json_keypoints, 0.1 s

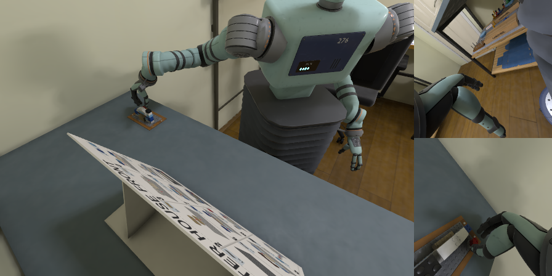R -29 -611 841, 1 0 -100, -59 -81 0, 22, tips 13 22 104, 20 57 106, 6 57 106. L 174 250 571, -1 0 -100, -100 0 1, 81, tips 13 10 103, 18 -89 104, 3 -90 105. Base. Camera 692 -418 1286, -73 6 -68, 12 99 -4
{"right": {"points": [-29.7, -610.8, 961.4, -16.4, -594.2, 841.4, -41.6, -628.4, 841.4], "thumb": [13.1, 21.9, 104.3], "index": [20.3, 57.0, 105.6], "middle": [5.5, 57.1, 105.7]}, "left": {"points": [174.3, 250.3, 690.6, 123.3, 250.5, 570.9, 223.9, 250.4, 570.3], "thumb": [12.7, 10.3, 103.3], "index": [17.8, -89.0, 104.3], "middle": [3.5, -89.5, 105.3]}, "base": [0.0, 0.0, 0.000]}

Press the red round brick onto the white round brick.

{"right": {"points": [-28.2, -612.0, 966.8, -13.4, -597.0, 846.7, -43.6, -627.3, 846.8], "thumb": [13.2, 21.7, 104.3], "index": [20.3, 57.6, 105.5], "middle": [5.5, 57.7, 105.7]}, "left": {"points": [174.7, 250.2, 690.5, 123.5, 250.5, 570.9, 224.1, 250.4, 570.1]}}
